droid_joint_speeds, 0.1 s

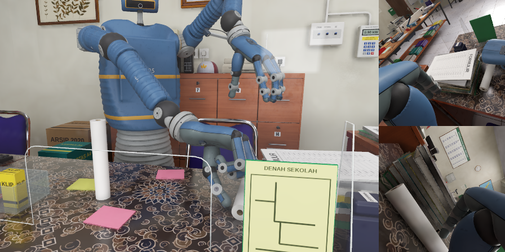R joints 84 2 18 33 -35 16 -20, 1078 -193 39, 61 -18 -77, 69 59 41, 24, tips 26 40 197, 28 110 200, 11 70 119, -18 65 106. L joints 126 9 36 87 92 36 -103, 824 87 255, 0 0 -100, -100 0 0, 154, tips 26 17 196, 37 -167 199, 7 -168 200, -22 -169 194. Torso joints 279. Camera 1500 -602 319, -83 53 -19, 54 84 0

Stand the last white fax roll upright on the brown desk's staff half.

[-0.04, -0.01, 0.05, -0.08, -0.13, -0.04, 0.09, 0.87, -0.006, 0.012, -0.001, 0.000, 0.000, 0.000, 0.000, 0.000, 0.000, 0.010, 0.000, 0.005, -0.01, 0.00, 0.00, -0.01, 0.00, 0.00, -0.01, 0.00, 0.000, 0.000, 0.000, 0.000, 0.000, 0.000, 0.000, 0.000, 0.000, 0.000, 0.000, 0.000, 0.000]
